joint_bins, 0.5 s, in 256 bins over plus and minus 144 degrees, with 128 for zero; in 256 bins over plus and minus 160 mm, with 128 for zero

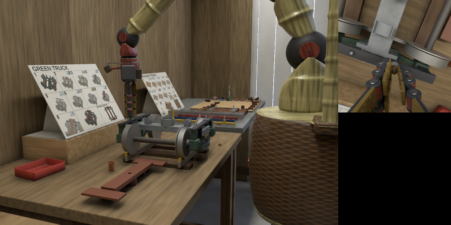R joints -3 22 30 82 0 47 160, 648 35 174, 0 0 -100, -38 92 0, 11. Torso joints 259. Base. Camera 62 1103 364, 37 -92 -16, -93 -37 -1

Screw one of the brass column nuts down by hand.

128 128 128 128 128 128 130 40 128 128 128 128
